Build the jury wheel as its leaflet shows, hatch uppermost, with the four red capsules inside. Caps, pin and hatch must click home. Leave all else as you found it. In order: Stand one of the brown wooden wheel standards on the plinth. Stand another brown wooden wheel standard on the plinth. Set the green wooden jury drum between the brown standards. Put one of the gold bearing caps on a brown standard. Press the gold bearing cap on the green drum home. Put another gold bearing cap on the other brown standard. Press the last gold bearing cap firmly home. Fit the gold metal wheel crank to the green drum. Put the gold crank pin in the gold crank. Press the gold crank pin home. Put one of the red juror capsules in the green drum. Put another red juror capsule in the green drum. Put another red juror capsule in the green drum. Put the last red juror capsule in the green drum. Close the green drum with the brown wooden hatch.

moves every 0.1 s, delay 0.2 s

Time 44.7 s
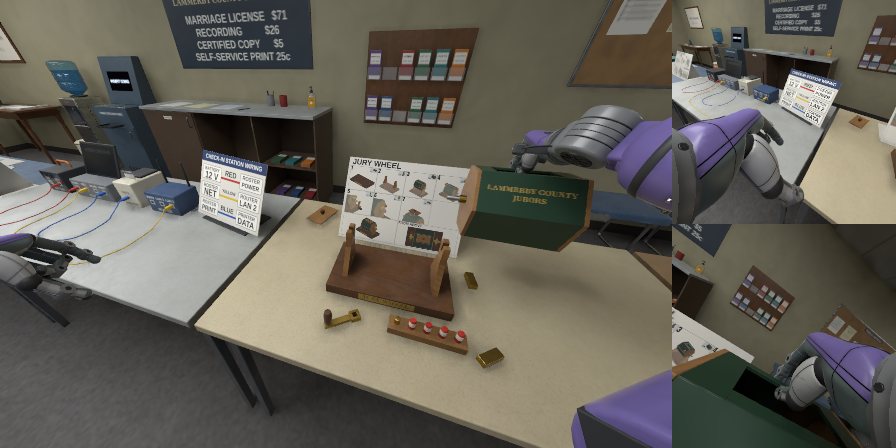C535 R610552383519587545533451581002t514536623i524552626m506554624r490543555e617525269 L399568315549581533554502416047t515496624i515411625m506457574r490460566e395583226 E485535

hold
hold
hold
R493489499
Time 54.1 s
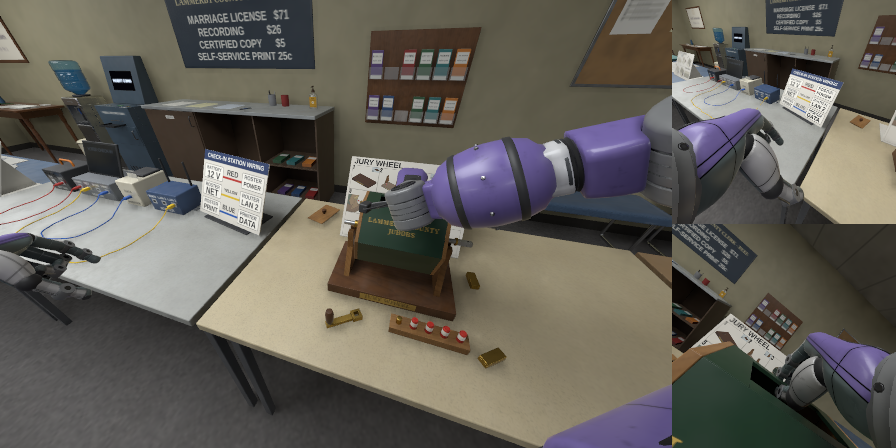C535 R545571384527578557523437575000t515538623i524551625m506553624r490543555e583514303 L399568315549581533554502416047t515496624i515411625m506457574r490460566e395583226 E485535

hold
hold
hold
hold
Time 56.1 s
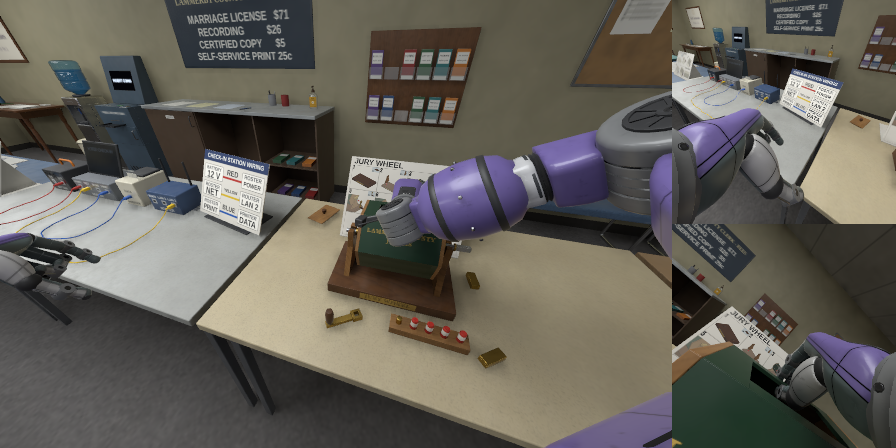C535 R545578384531575558521435573000t515538623i524551625m506552624r490543555e579517305 L399568315549581533554502416047t515496624i515411625m506457574r490460566e394583226 E485535

R500503499t507538479i492474484m498482489e500505501
R501503499
R499500499
hold
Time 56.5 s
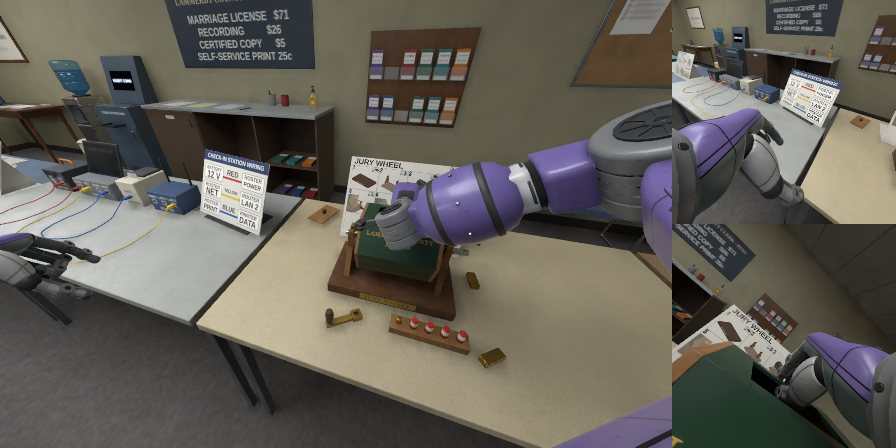C535 R545581384531575558521435573000t515538623i524551625m506552624r490543555e579519306 L399568315549581533554502416047t515496624i515411625m506457574r490460566e394583226 E485535

hold
R500500499500500500500t503521492i496486494m499491495
Rt500499500i500499500m500499500
Ri500501500m500501500
Rt500499500i499501500m499501500
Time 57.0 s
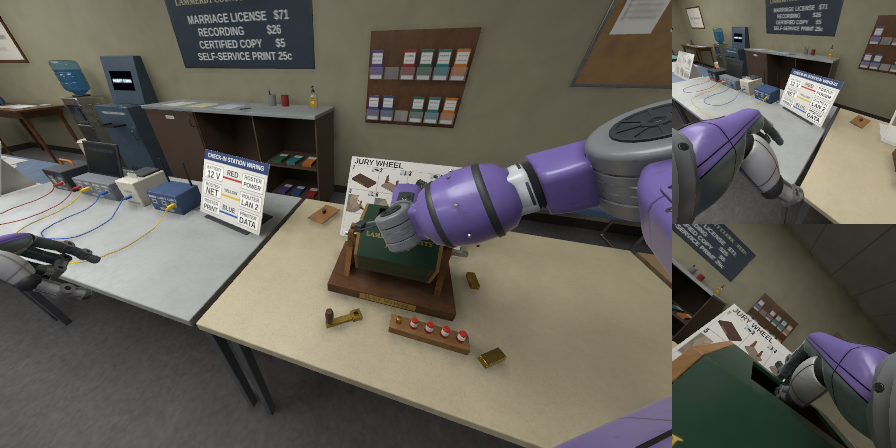C535 R545581384531575559521434572000t516537623i525551625m507553624r490543555e579519306 L399568315549581533554502416047t515496624i515411625m506457574r490460566e395583226 E485535

Rt500499499i500502499m500502499
R500501500t500498499i500503499m500503499
Rt500491500i501514500m500511500r500498504
Rt500486501i499519500m500516501r500497506
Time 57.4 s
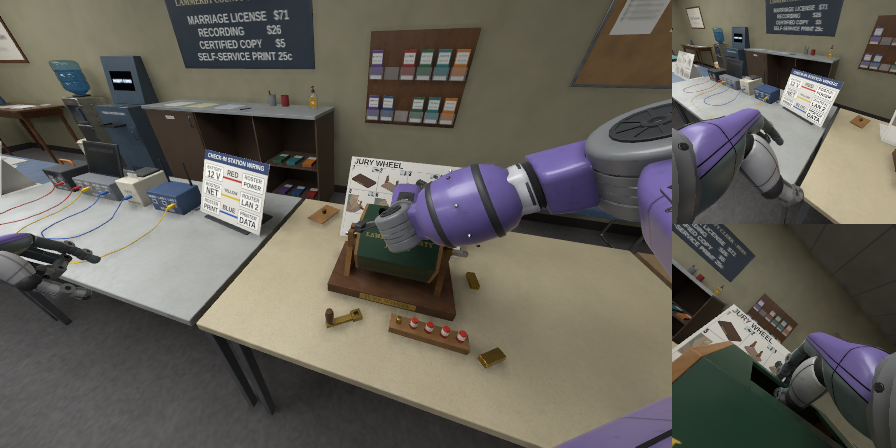C535 R545581384531575558521435573005t515535623i525554625m507555624r490543555e579519306 L399568315549581533554502416047t515496624i515411625m506457574r490460566e395583226 E485535

Rt500482501i499520500m500519501r500498507
Rt500485501i499515500m500515501r500499506
Rt500492501r500500505
hold
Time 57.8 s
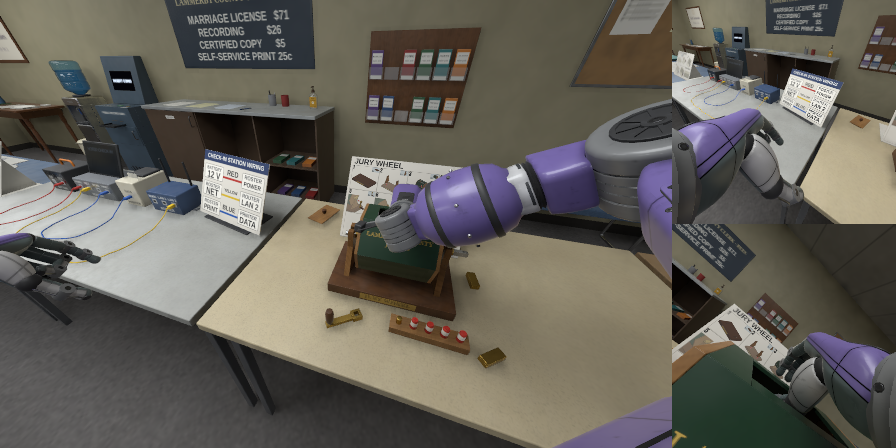C535 R545581384531575558521435573033t515522623i524571625m507570625r490541561e579519306 L399568315549581533554502416047t515496624i515411625m506457574r490460566e395583226 E485535

Rm499502500
hold
hold
hold
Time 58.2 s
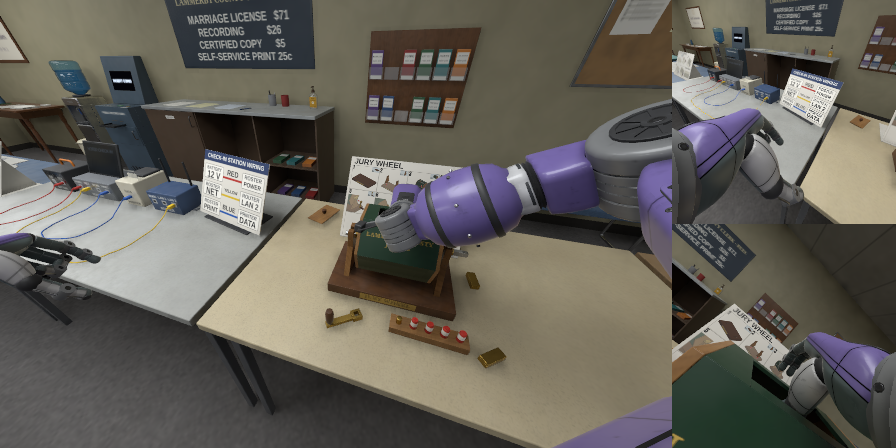C535 R545581384531575558521435573051t515514624i524579625m506579625r490541566e579519306 L399568315549581533554502416047t515496624i515411625m506457574r490460566e395583226 E485535

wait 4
R498494497
R495484491
R494475486
R494470483
R503467484e516485487
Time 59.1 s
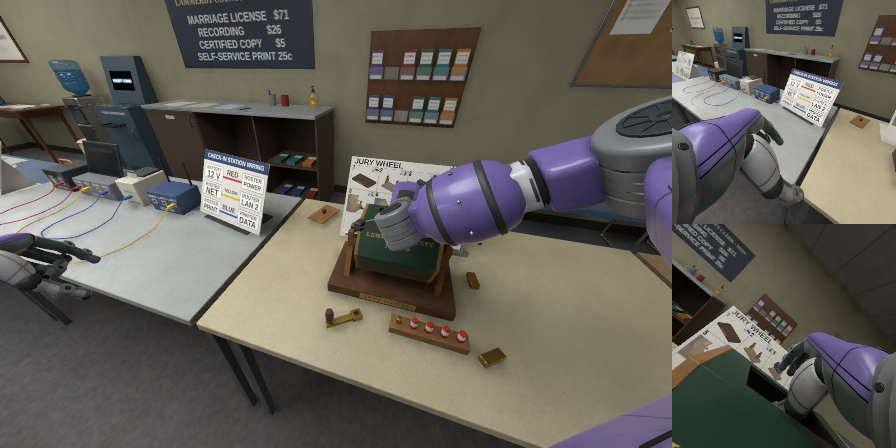C535 R543576382530575558521435573051t515514624i524579625m506579625r490541566e580515304 L399568315549581533554502416047t515496624i515411625m506457574r490460566e395583226 E485535

R518465485e529488479
R536469487498499502500
R551475487494498505500
R560485488491497508500
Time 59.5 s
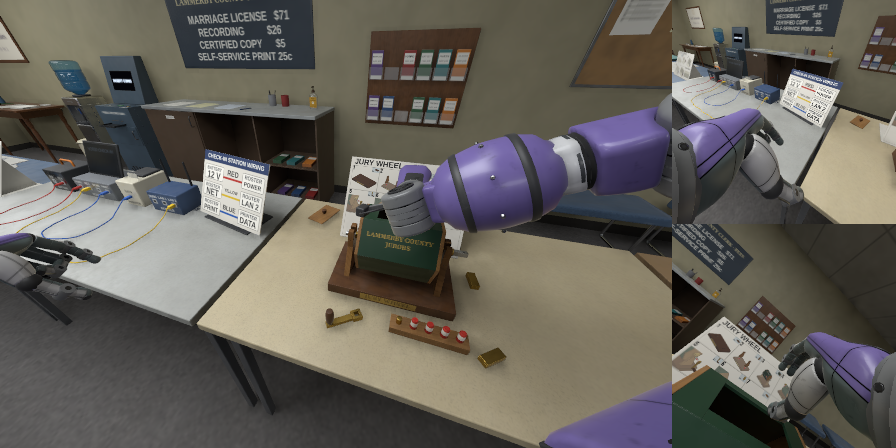C535 R546564376531575558521435573051t515514624i524579625m506580625r490541566e587511299 L399568315549581533554502416047t515496624i515411625m506457574r490460566e395583226 E485535

R562495489488496510500
R563501490486496511500
R564502490486495513500
R563503490487495513500
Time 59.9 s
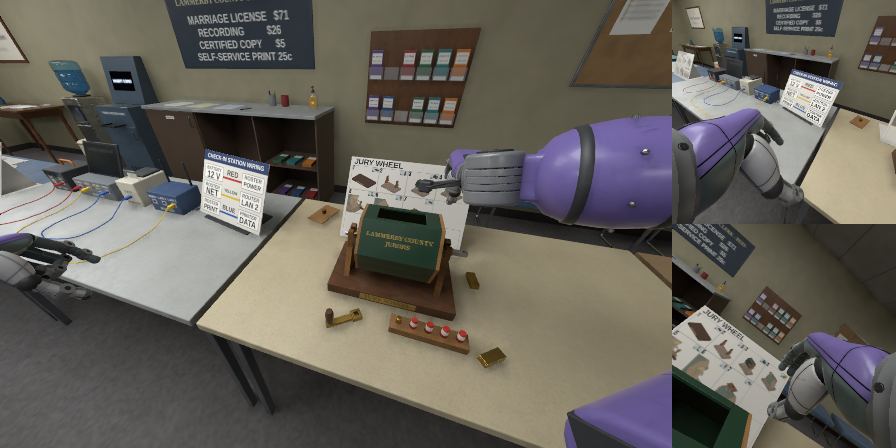C535 R572557370518586547524450583051t515514624i524579625m506580625r490541566e615520272 L399568315549581533554502416047t515496624i515411625m506457574r490460566e395583226 E485535

R560503491487495511500
R553503493488496509500e505524484
R540502494491497507500e503510490
R524501496495498504500
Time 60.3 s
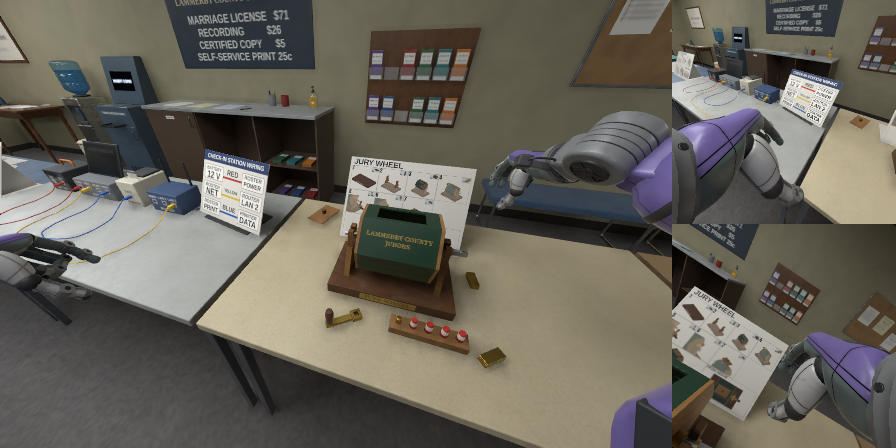C535 R598559365498595530526471592051t515514624i524579625m506580625r490541566e621538259 L399568315549581533554502416047t515496624i515411625m506457574r490460566e395583226 E485535

hold
hold
hold
R500500500
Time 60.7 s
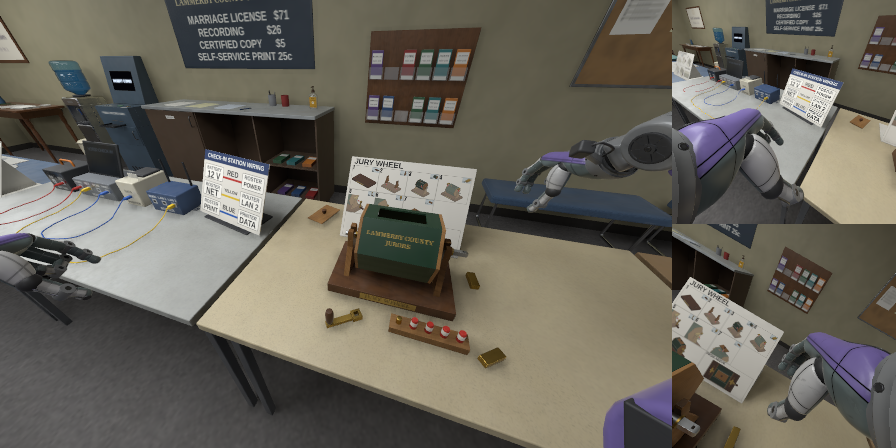C535 R606559363492597524524479595051t515514624i524579625m506580625r490541566e621539258 L399568315549581533554502416047t515496624i515411625m506457574r490460566e395583226 E485535

hold
R501500500e499504501
Re498508504
Re498510503
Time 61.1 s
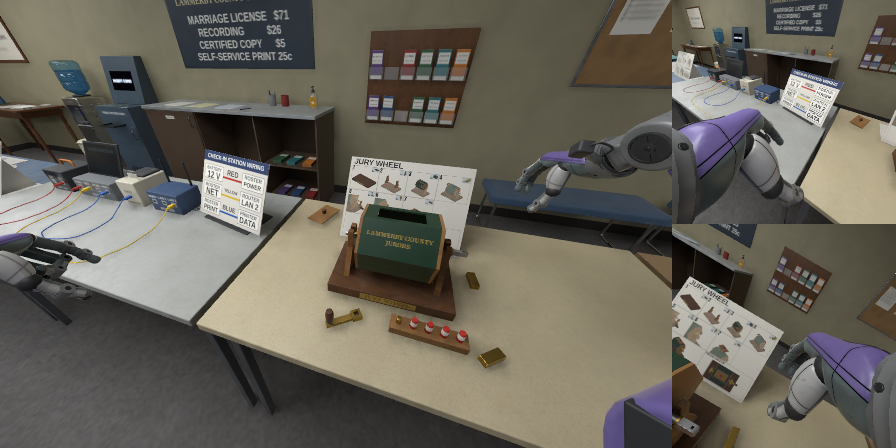C535 R606559363493597524525479595051t515514624i524579625m506580625r490541566e621539258 L399568315549581533554502416047t515496624i515411625m506457574r490460566e395583226 E485535

Re498510503
Re497513504
Re496516505
Re494518508
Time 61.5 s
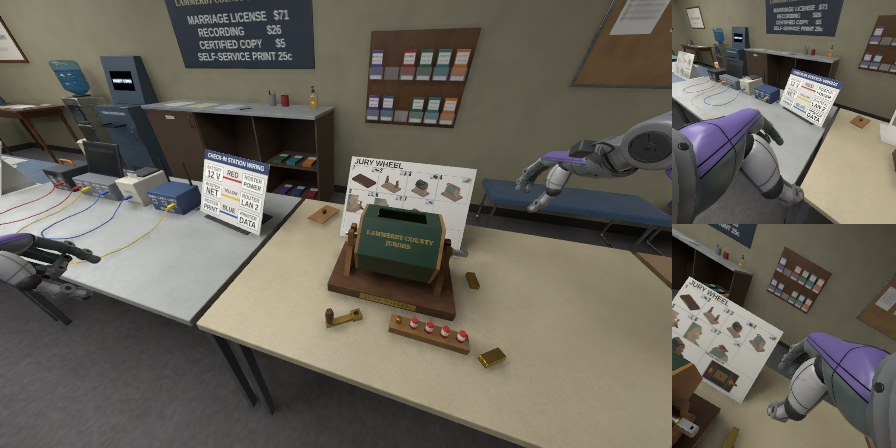C535 R606559363493597524525479595051t515514624i524579625m506580625r490541566e621543259 L399568315549581533554502416047t515496624i515411625m506457574r490460566e395583226 E485535

Re492521510
Re490523511
Re489523512
hold
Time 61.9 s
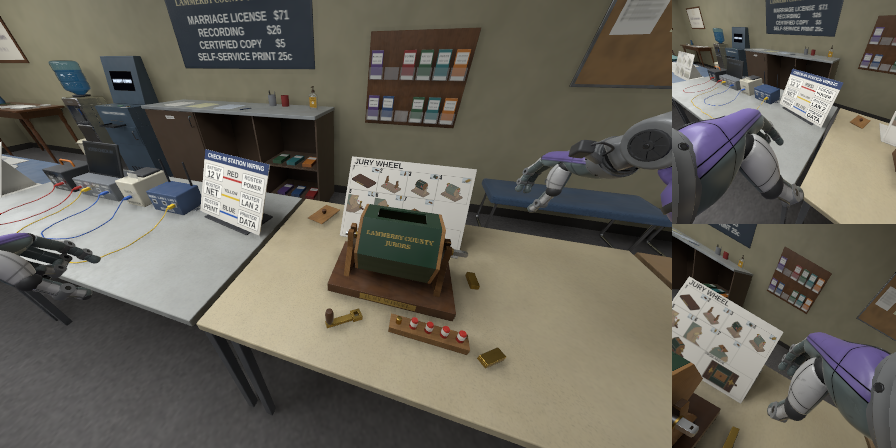C535 R606559363492597524525479595051t515514624i524579625m506580625r490541566e617553263 L399568315549581533554502416047t515496624i515411625m506457574r490460566e395583226 E485535

hold
hold
R500500500
hold
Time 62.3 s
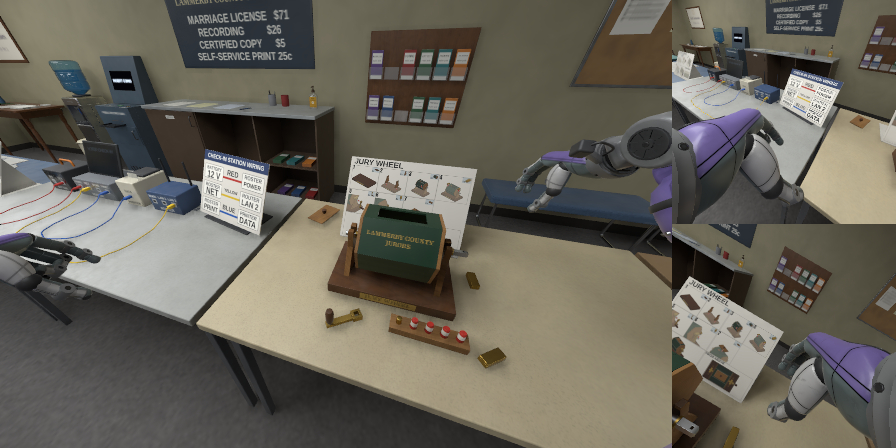C535 R606559363493597524525479595051t515514624i524579625m506580625r490541566e616556265 L399568315549581533554502416047t515496624i515411625m506457574r490460566e395583226 E485535

hold
Rt500497501i499504501m500495499
Rt499490501i496513501m499483489
Rt500481500i495521500m499469471
Rt500478498i494521498m500470457
Rt500483497i494513497m501484464
Rt500491498m501494478
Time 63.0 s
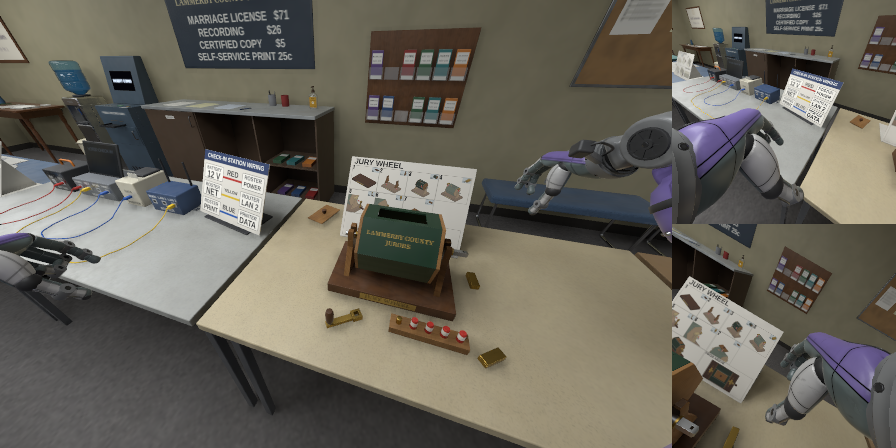C535 R606559363493597524525479595060t515501625i520597627m505554606r490541566e616556265 L399568315549581533554502416047t515496624i515411625m506457574r490460566e395583226 E485535

hold
Rm500499496
hold
B500500499
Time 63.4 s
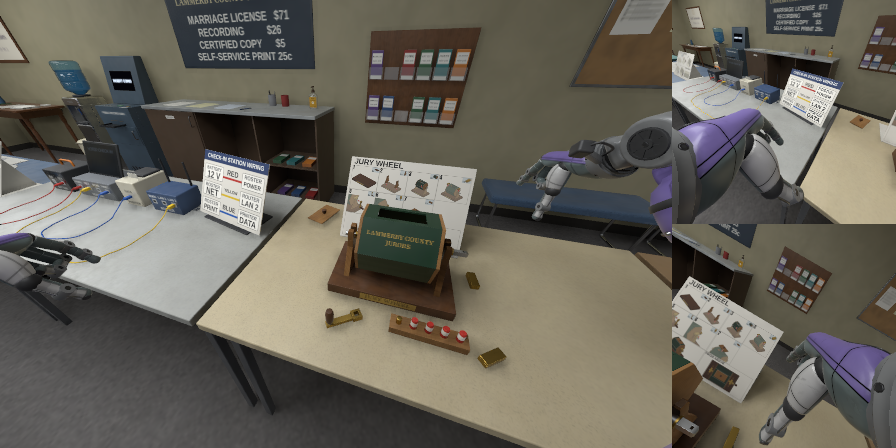C535 R606559363493597524525479595072t515488623i515605624m506544576r490541566e616556265 L399568315549581533554502416047t515496624i515411625m506457574r490460566e395583226 E485535

B503498493
B509494481
B517490466
B523487452
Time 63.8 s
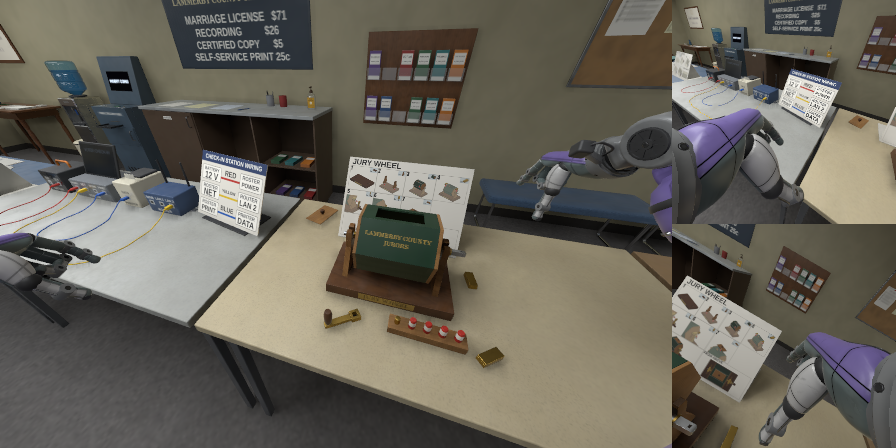C535 R606559363493597524525478594072t515488623i515605624m506544574r490541566e616556266 L399568315549581533554502416047t515496624i515411625m506457574r490460566e395583225 E485535

B527483442
B531480434
B534478428
B535478424
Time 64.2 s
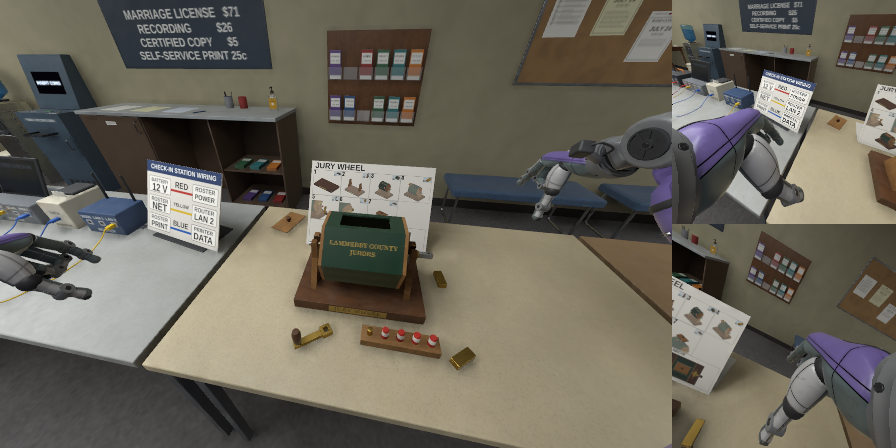C535 R606559363493597524525478594072t515488623i515605624m506544574r490541566e614556266 L399568315549581533554501416047t515496624i515411625m506457574r490460566e394583222 E485535

B535478424
B534478427
B530480435
B527483442
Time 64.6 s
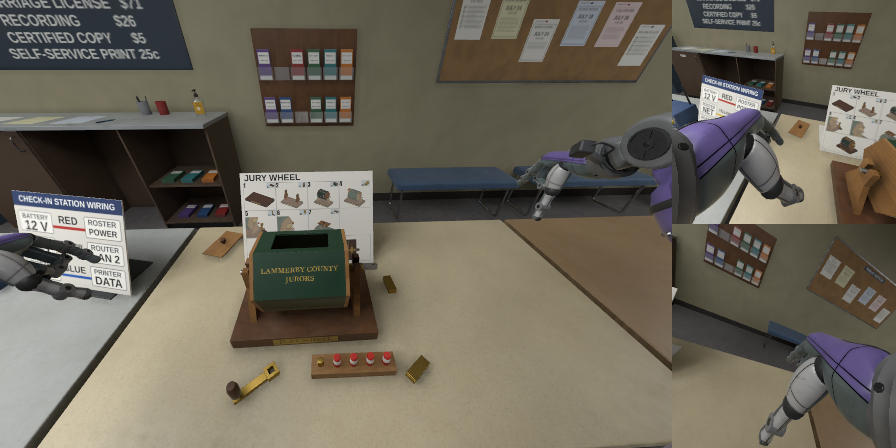C535 R606559363492597524525479595072t515488623i515605624m506544574r490541566e616556265 L399568315549581532553501416047t515496624i515411625m506457574r490460566e395583226 E485535

B521487454
B516491466
B510494479
hold
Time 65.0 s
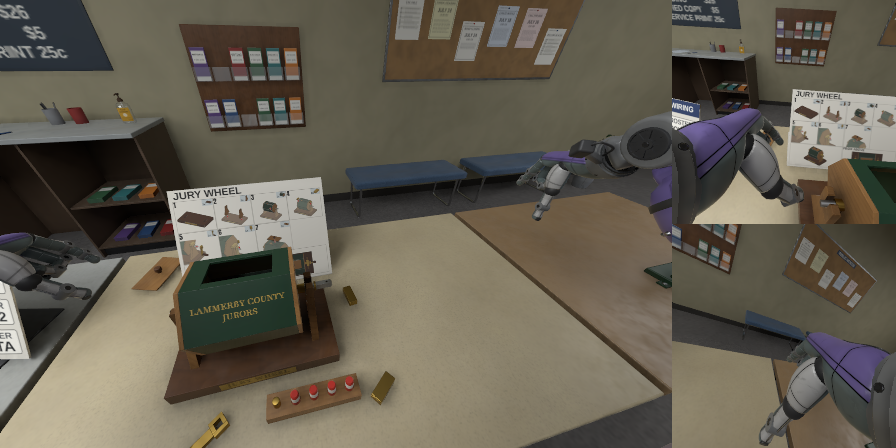C535 R606559363492597524525479595072t515488623i515605624m506544574r490541566e615556265 L399568315549581532554501416047t515496624i515411625m506457574r490460566e394583223 E485535

hold
hold
hold
hold
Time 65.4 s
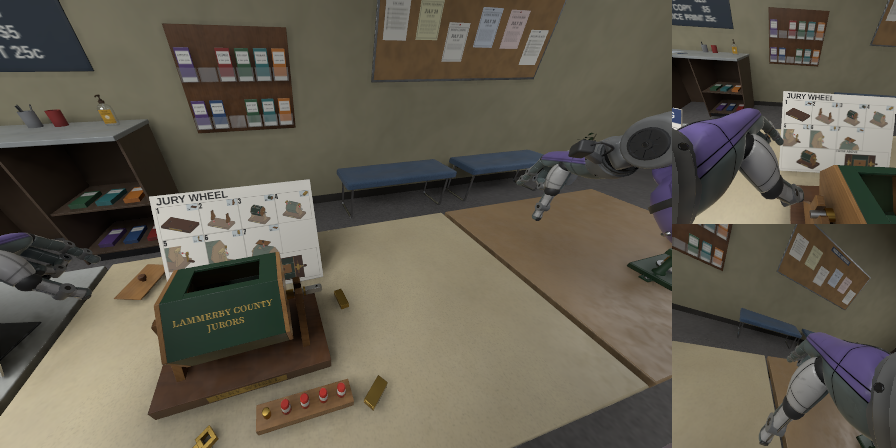C535 R606559363492597524525479595072t515488623i515605624m506544574r490541566e616556265 L399568315549581533554502416047t515496624i515411625m506457574r490460566e395583226 E485535

R500501501
hold
hold
R489507499499498502500t500504501i500496501
R477515498498495504500t500509501i500495501
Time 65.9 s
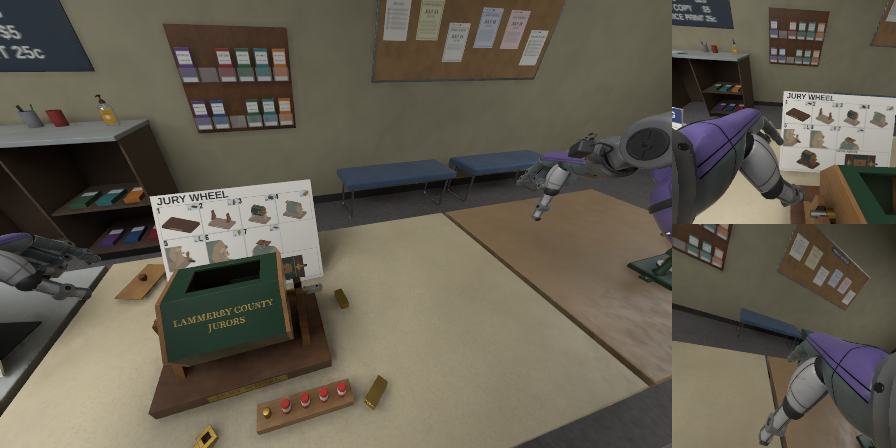C535 R606559363493597524525479595072t515488623i515605624m506544574r490541566e616556265 L399568315549581533554502416047t515496624i515411625m506457574r490460566e395583226 E485535

R463524497497493506500i500495501
R455528496497491507500t500506501i500498500e491520502
R450533496497490508500i500501499
R450532496496490508500t500501500
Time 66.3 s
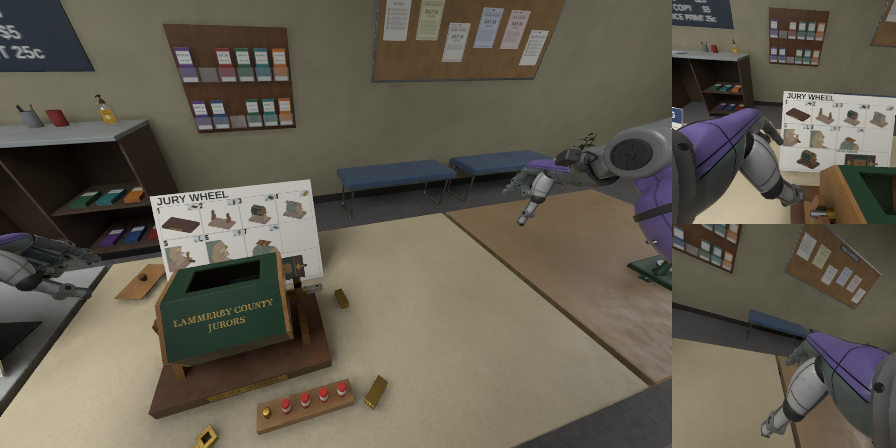C535 R597565362486597521520482596060t515495624i515596626m506544574r490541566e615559265 L399568315549581533554502416047t515496624i515411625m506457574r490460566e395583226 E485535

R448533496496490508500i500504498e487521504
R450532496497490508500i500504498e485523505
R450533496496490509500i500506498e483523505
R450532496496490509500t500512501i500497500m500500499r500500499e482522506
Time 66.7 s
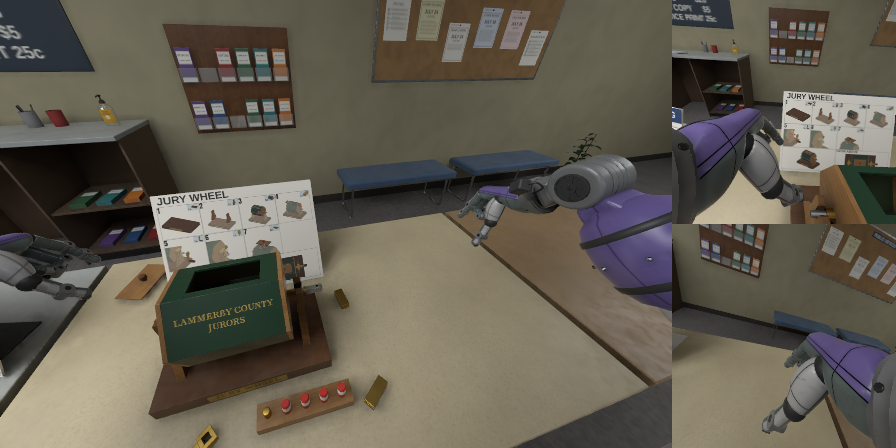C535 R572581360471595512506489599056t515498624i515593627m506544574r490541566e608571267 L399568315549581533554502416047t515496624i515411625m506457574r490460566e395583226 E485535

R449532496497490508500t500501500i500507498m501500500r500499500e479522506
R449533496496490508500t500498500i500505498m500500501e477523506
R450531497496491508500m500500501r500500501e476522507
R450533496497491508500t500497500e474522506
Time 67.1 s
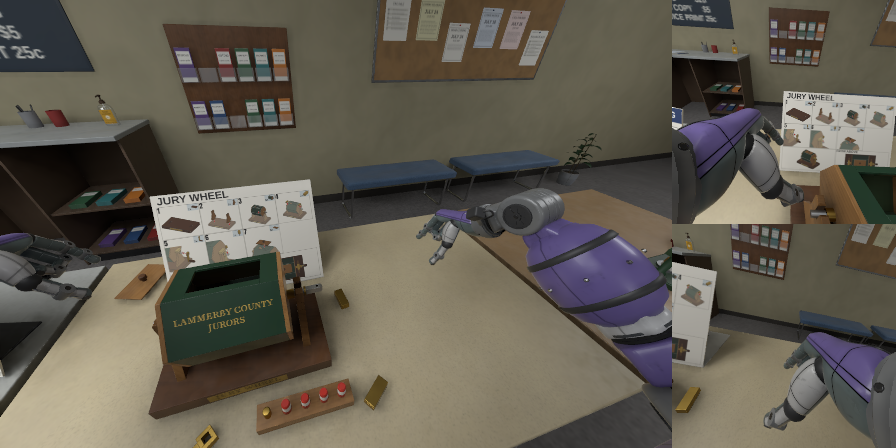C535 R550595358459591501492495600050t515503625i515591628m506544574r490540565e599580270 L399568315549581533554502416047t515496624i515411625m506457574r490460566e395583226 E485535

R449533496497490508500e472521506
R449532496497490509500e470519507
R450532497496491508500t500507501i500501500m500500499e470518507
R454529497497492507500t501526500i501481501m500500497r500500497e471515507
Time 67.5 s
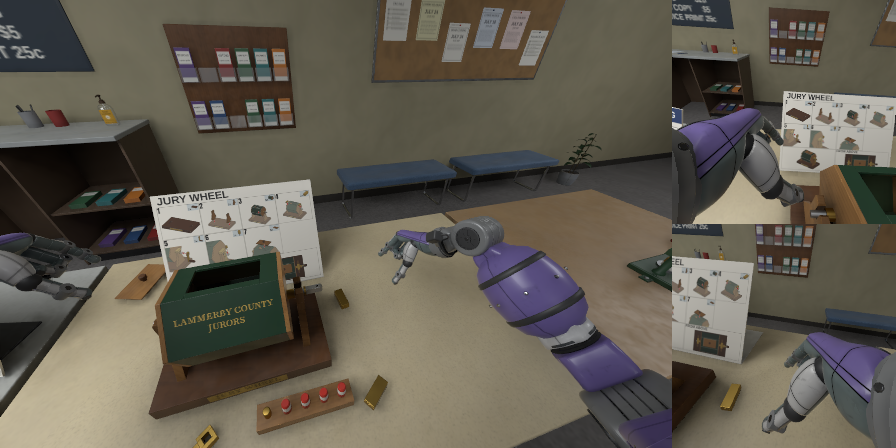C535 R531607356451587491480498598056t515498625i515593627m506544575r490540566e591587272 L399568315549581533554502416047t515496624i515411625m506457574r490460566e395583226 E485535

R463523497498493506500t502545495i502461498e476511505
R475516498499495504500t503547490i503454493m500500497r500500497
R488508499499498502500t499477499i499521497m500500502r500500502
Rt498486502i498512499
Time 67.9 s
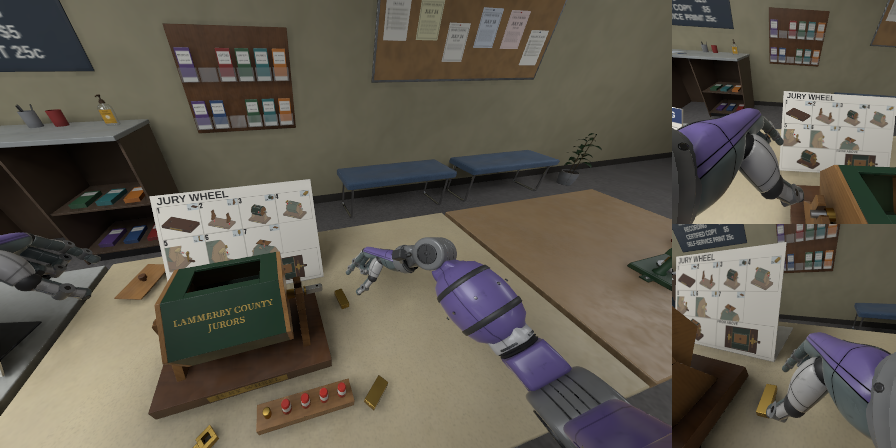C535 R511618355443580480467500595024t516521625i516575628m506544572r490540564e579593275 L399568315549581533554502416047t515496624i515411625m506457574r490460566e395583226 E485535

Rt498479503i498518500m500500502
Rt500494499i500503498m500500501
Rt500487500i500512500
Rt500483500i500517500
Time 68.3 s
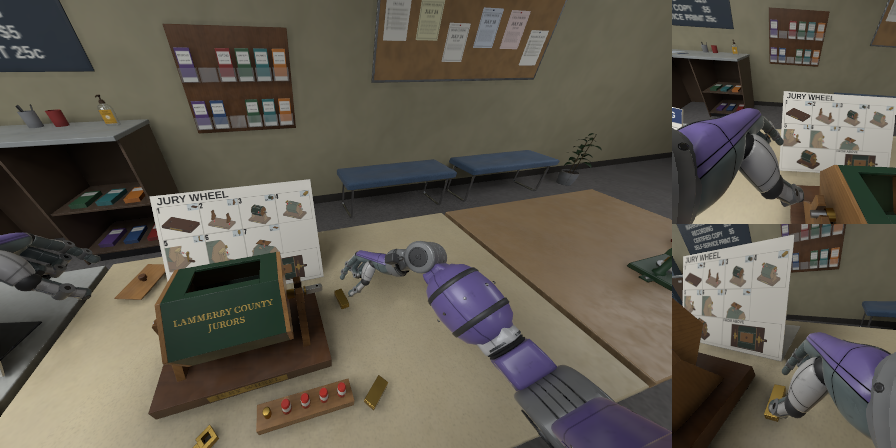C535 R508620354442579479466500594025t515519624i515575626m506544574r490540566e576594276 L399568315549581533554502416047t515496624i515411625m506457574r490460566e395583226 E485535

Rt500484500i500515500
hold
hold
R497509499500499500500t500501500i500500499
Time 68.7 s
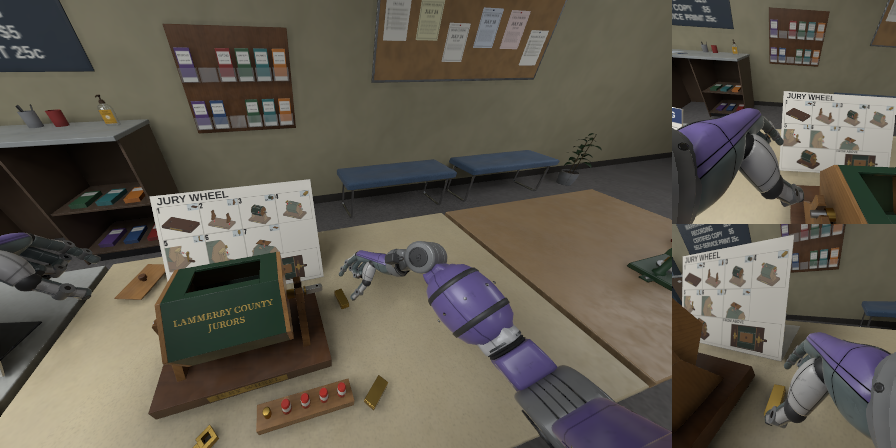C535 R508620354442579479466500594053t515501625i515593626m506544574r490540566e576594276 L399568315549581533554502416047t515496624i515411625m506457574r490460566e395583226 E485535

R495518499500498501500t500505500i500496500
R493523498500498501500i500496500
R493522498500498500500t500504500i500494500
R494518498t500504500i500495500
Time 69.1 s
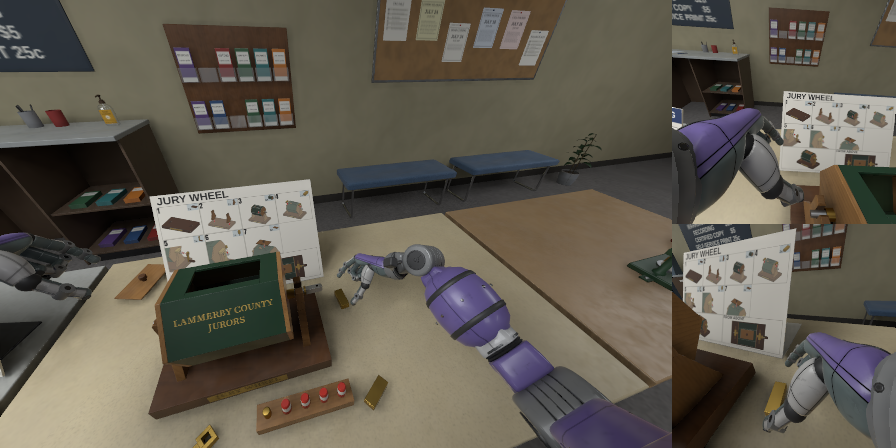C535 R506625354442578478464500593052t515501624i515593625m506544574r490540566e574595275 L399568315549581533554502416047t515496624i515411625m506457574r490460566e395583226 E485535

R496514499t500504500i500495500
R498509499t500504500i500495500
Rt500504500i500495500
Rt500504500i500495500
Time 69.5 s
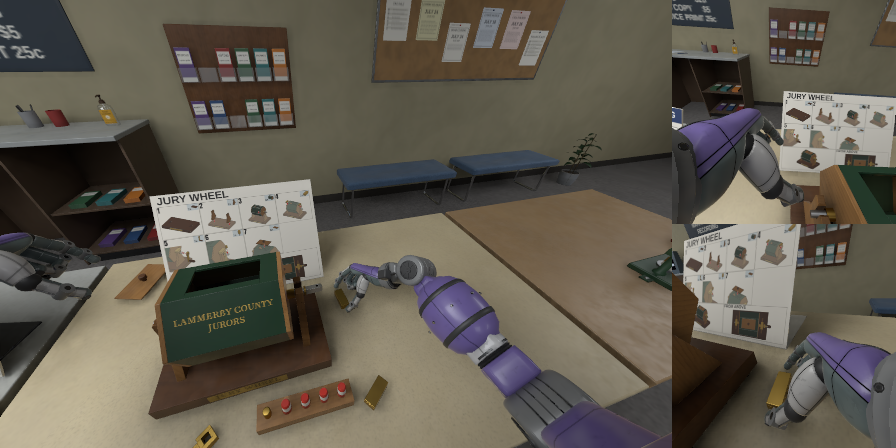C535 R504633353443579477463500593045t515506624i515587625m506544574r490540566e572596275 L399568315549581533554502416047t515496624i515411625m506457574r490460566e395583226 E485535

Ri500495500
Rt499504500i499495500
Rt499504500i499495500
Rt499504500i499495500
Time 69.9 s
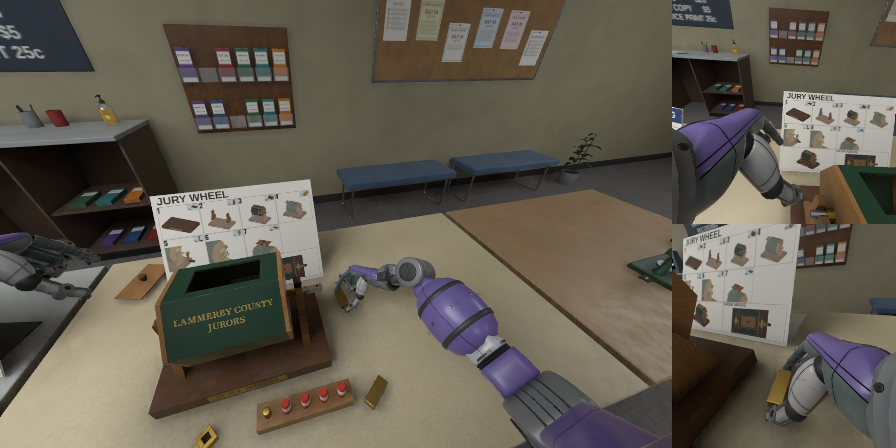C535 R504633353443579477463500593039t516509624i515581625m506544574r490540566e572596275 L399568315549581533554502416047t515496624i515411625m506457574r490460566e395583226 E485535

R500501500t499504500i500495500
Rt500507499i501492499
Rt501527496i503473494m500500497r500500498
Rt504544487i506458484r500500497
Rt504549483i507453480m500500497
Rt505551481i508452478m500500497r500500497
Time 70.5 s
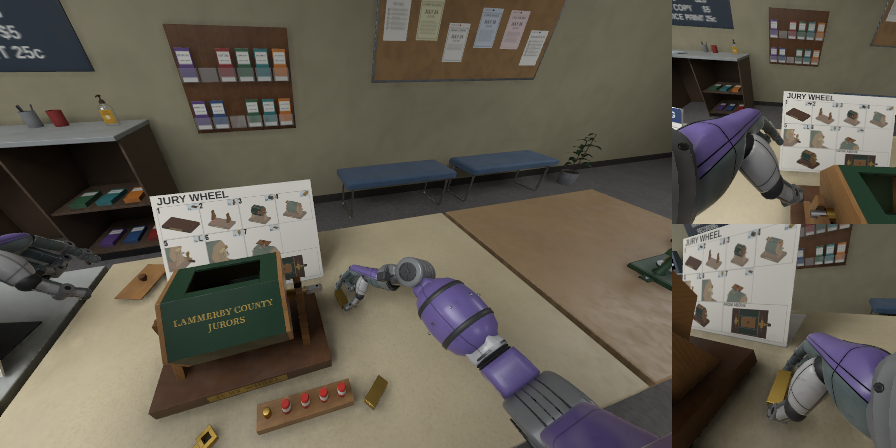C535 R504633353443579477463500593032t516513624i515576625m506544572r490540564e572596275 L399568315549581533554502416047t515496624i515411625m506457574r490460566e395583226 E485535

Rm500500497r500500497
Rt504550481m500500497
Rt504548482i508450478m500500497r500500497
hold
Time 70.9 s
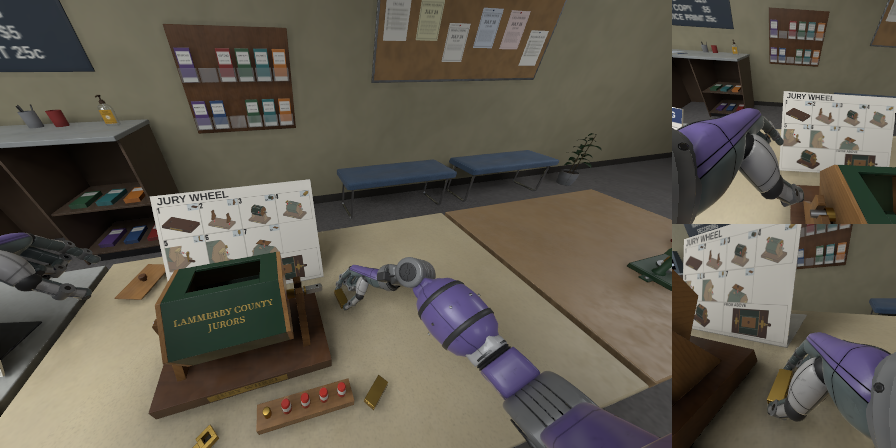C535 R504633353443579477463500593030t516516624i514579625m506544568r490540561e572596275 L399568315549581533554502416047t515496624i515411625m506457574r490460566e395583226 E485535

R500499500i508448477m500500497r500501497
R500489500
R499477500t504546482i508448477m500500497r500501498
R498467500
R498462498
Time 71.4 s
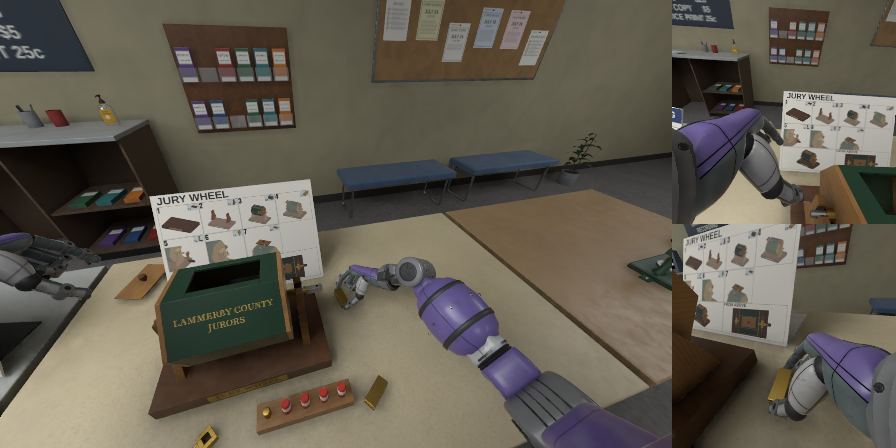C535 R504630353443579477463500593030t515517624i516579625m506544565r490541557e574595275 L399568315549581533554502416047t515496624i515411625m506457574r490460566e395583226 E485535

R496452496m500501499r500501499
R494442495500501500500
R493436493e504487515
R490437490500501500500e499487516
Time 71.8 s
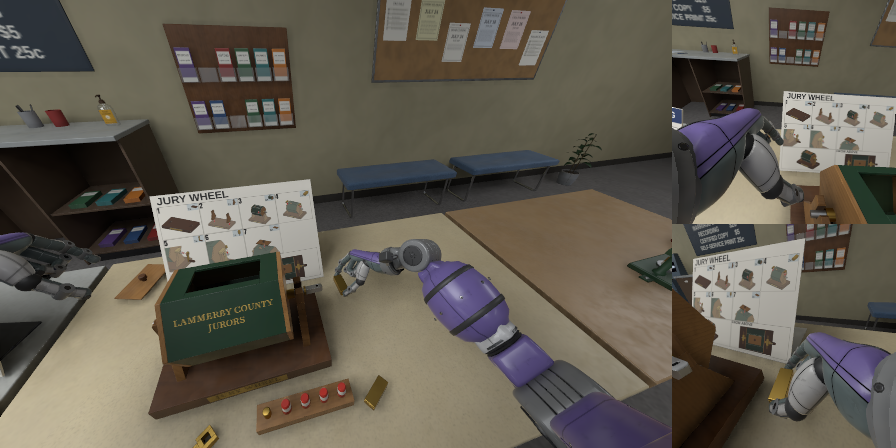C535 R503615352443579477463500593030t515518624i514580624m506544563r490542557e577593278 L399568315549581533554502416047t515496624i515411625m506457574r490460566e395583226 E485535

R482443483500502500500e494489516
R473454475500503500500e489494513
R464478466500504501500e484506504
R461500463500505501500e480515494
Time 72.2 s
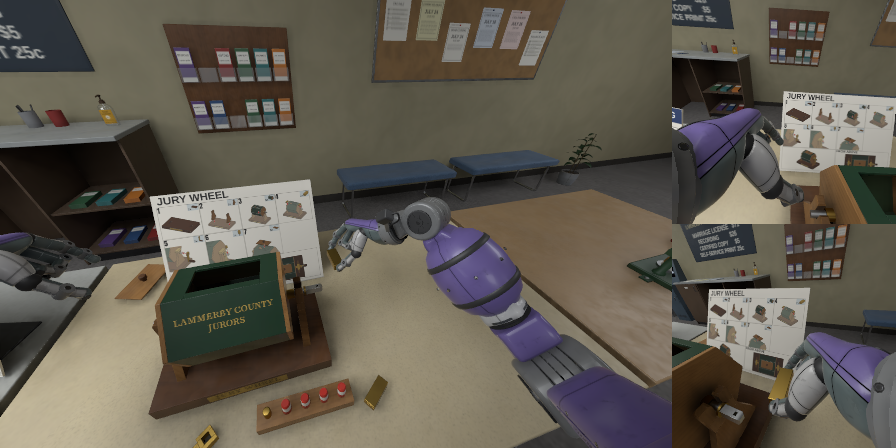C535 R498589348442579479466500594030t515518624i514580624m506545563r490543556e577587284 L399568315549581533554502416047t515496624i515411625m506457574r490460566e395583226 E485535

R466511468499504500500
R476509478500503500500
R488506488
hold
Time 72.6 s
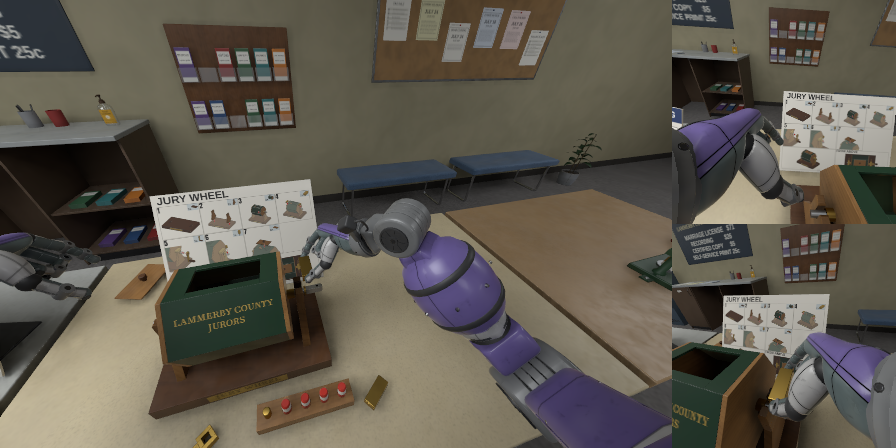C535 R482586333441579483473500596030t515518624i514580624m506545563r490543556e568592283 L399568315549581533554502416047t515496624i515411625m506457574r490460566e395583226 E485535

hold
hold
hold
hold
R500500501
